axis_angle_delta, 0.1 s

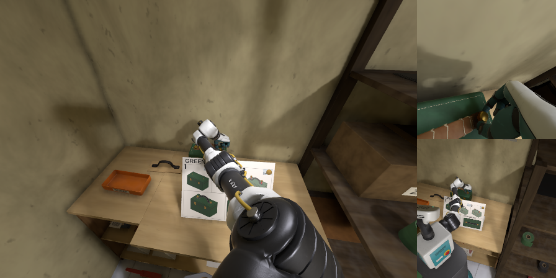R 408 -716 945, 0 0 -100, -33 -94 0, 7, tips 15 31 124, 15 63 125, 6 43 75, -10 40 66, -21 40 59. Base. Head -54 37. Camera 42 -78 1568, 46 -65 -60, -81 -58 0

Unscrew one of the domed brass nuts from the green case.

position: 0.0 -0.1 0.0; rotation: 0.01 0.01 1.00 10.0; gripper: 0.0; thumb: 0.1 1.0 -0.3; index: 0.1 -0.9 -0.3; middle: 0.0 0.0 -0.3; ring: 0.0 0.0 -0.3; little: 0.0 0.0 -0.3
base: 0.0 0.0 0.0
